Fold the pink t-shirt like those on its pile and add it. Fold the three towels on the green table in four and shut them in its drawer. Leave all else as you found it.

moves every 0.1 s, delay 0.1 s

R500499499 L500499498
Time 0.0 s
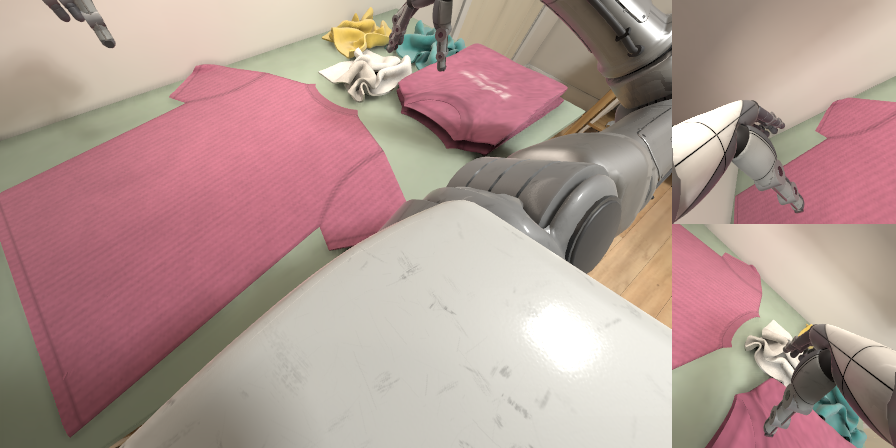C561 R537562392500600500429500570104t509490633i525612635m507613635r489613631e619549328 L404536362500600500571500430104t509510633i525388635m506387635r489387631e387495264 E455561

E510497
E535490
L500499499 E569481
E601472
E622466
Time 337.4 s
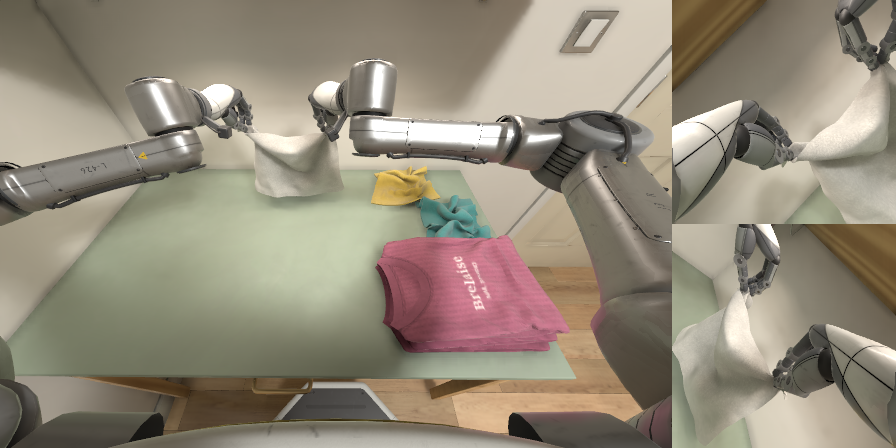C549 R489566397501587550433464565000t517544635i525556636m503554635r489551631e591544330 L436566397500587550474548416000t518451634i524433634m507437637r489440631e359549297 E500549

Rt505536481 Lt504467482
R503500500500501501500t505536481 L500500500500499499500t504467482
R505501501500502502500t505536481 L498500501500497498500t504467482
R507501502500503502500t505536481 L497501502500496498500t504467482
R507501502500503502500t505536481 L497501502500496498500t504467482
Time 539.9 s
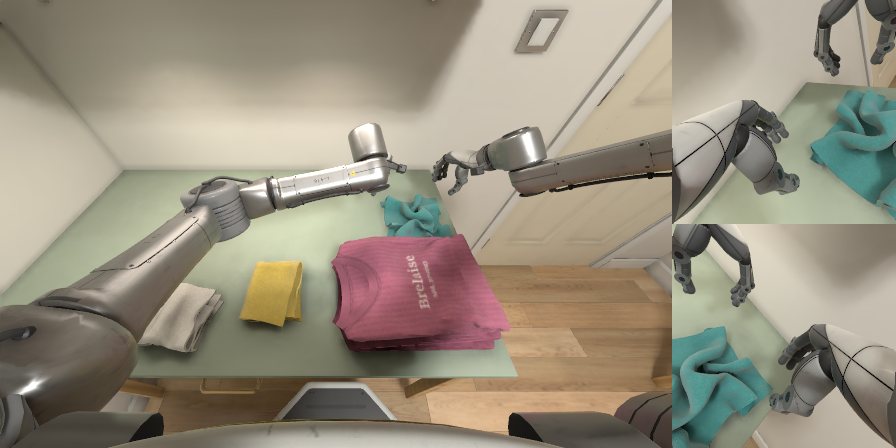C549 R579611395496599510462490592048t513519634i525583635m506583635r489583631e624515301 L529613396503600506458507409060t512487634i525411636m506411635r489410631e437576331 E500549

Re506513498
Re506513498
Re507515497
Re507518497
R499499499e508519495
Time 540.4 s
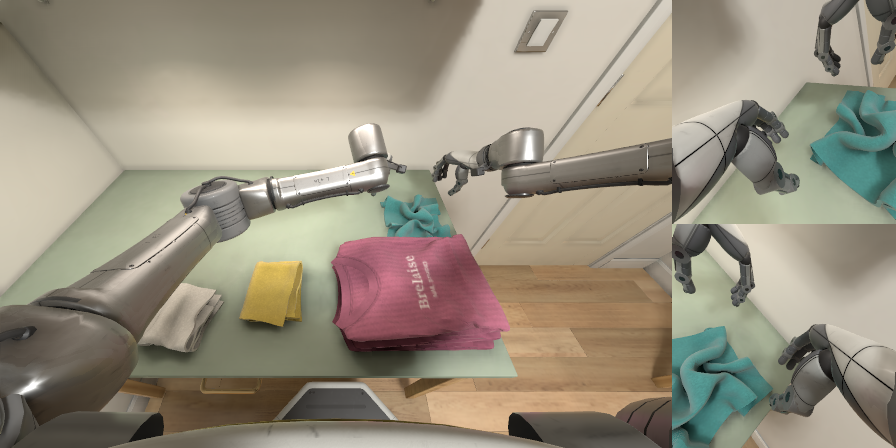C549 R579612395496599510462489592048t513519634i525583635m506583635r489583631e629522298 L529613396503600506458507409060t512487634i525411636m506411635r489410631e437576331 E500549

Re507523497
Re508524495
Re507527496
Re507529495
Re506530495
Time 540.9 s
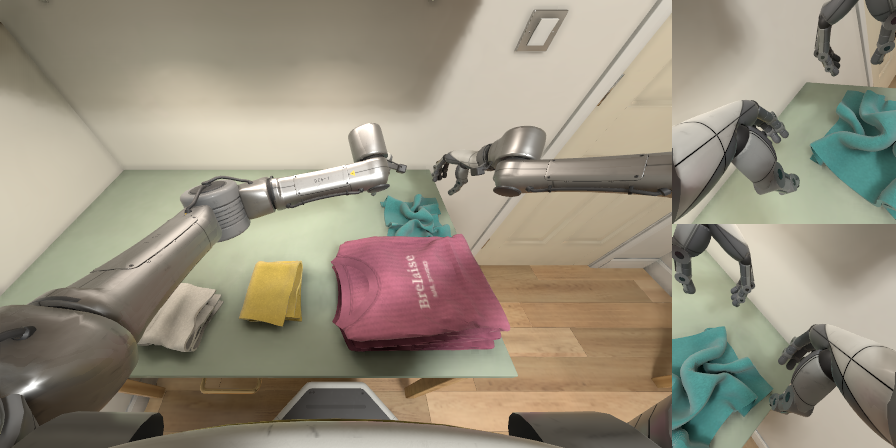C549 R579611395496599510462490592048t513519634i525583635m506583635r489583631e633534294 L529613396503600506458507409060t512487634i525411636m506411635r489410631e437576331 E500549

Re505532496
Re503532496 Le501499500
Re502534495
Re500537496
Re498539496
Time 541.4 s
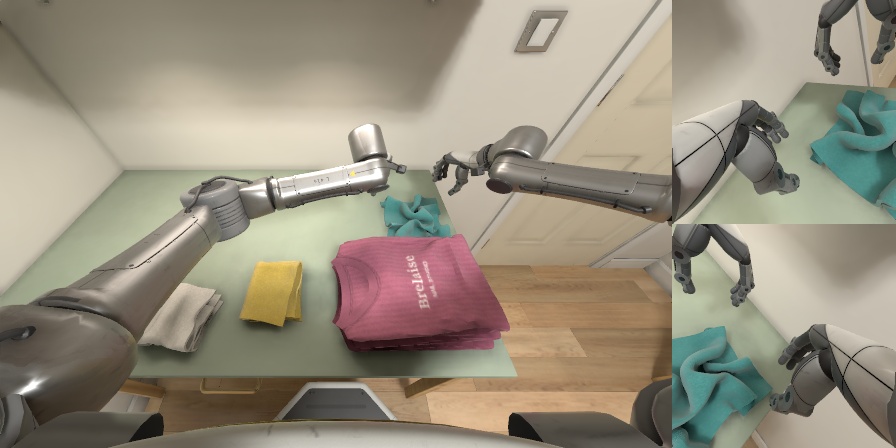C549 R579611395496599510462489592048t513519634i525583635m506583635r489583631e636551291 L529613396503600506458507409060t512487634i525411636m506411635r489410631e437575331 E500549

Re495540498
R499499499499501499500i500501500m500501500r500501500e493535500 L500499499t500497500i500502500m500503500r500503500
R498500497497502498500e493519505 L503500499498500501500t501495500i500505500m500505500r500505500
R496501496494503497500 L508501500496500502500
R495503495491503497500 L512502501494500502500t500497500i500502500m500501500
